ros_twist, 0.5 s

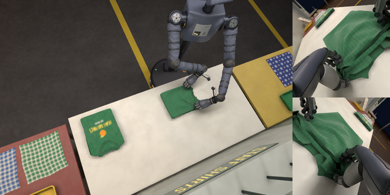R 408 10 31, 7 -9 -99, 64 -76 11, 45, tips 15 21 124, 21 79 125, 4 83 125, -12 82 122, -27 83 109. L 599 86 31, 2 -11 -99, -19 98 -11, 53, tips 16 -15 124, 21 -82 126, 4 -84 125, -12 -81 121, -28 -84 109. Base. Camera 1115 -584 1584, -35 11 -93, 2 99 11

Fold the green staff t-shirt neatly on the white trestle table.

right_twist: {linear: {x: -0.005, y: 0.010, z: -0.006}, angular: {x: 0.00, y: 0.00, z: 0.00}}
right_gripper: {position: 0.022}
right_thumb: {thumb_x: -0.001, thumb_y: -0.012, thumb_z: 0.006}
right_index: {index_x: 0.000, index_y: -0.008, index_z: 0.000}
right_middle: {middle_x: 0.000, middle_y: -0.016, middle_z: 0.000}
right_ring: {ring_x: 0.000, ring_y: -0.026, ring_z: 0.000}
right_little: {little_x: 0.000, little_y: -0.028, little_z: 0.000}
left_twist: {linear: {x: -0.003, y: 0.008, z: -0.006}, angular: {x: 0.00, y: 0.00, z: 0.00}}
left_gripper: {position: 0.057}
left_thumb: {thumb_x: -0.002, thumb_y: 0.012, thumb_z: 0.000}
left_index: {index_x: 0.000, index_y: -0.004, index_z: 0.000}
left_middle: {middle_x: 0.000, middle_y: 0.002, middle_z: 0.000}
left_ring: {ring_x: 0.000, ring_y: -0.005, ring_z: 0.000}
left_little: {little_x: 0.000, little_y: -0.004, little_z: 0.000}
cmd_vel: {linear: {x: 0.000, y: 0.000}, angular: {z: 0.000}}
